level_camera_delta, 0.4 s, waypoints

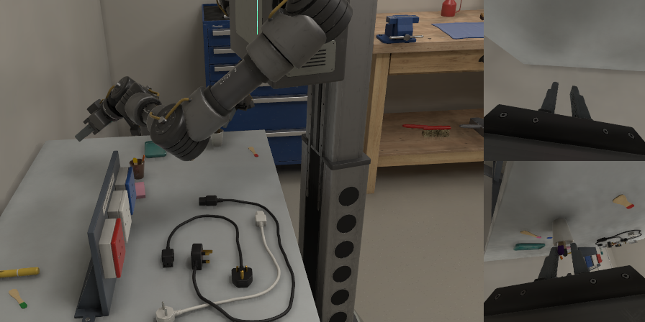R -83 680 1589, -43 59 -68, 85 0 -53, 24. L -456 599 1334, -75 63 21, -28 -1 -96, 24. Base. Camera 753, -1 46 89, 100 2 0

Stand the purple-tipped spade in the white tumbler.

R517440528500500500500 L500500500 B500500500
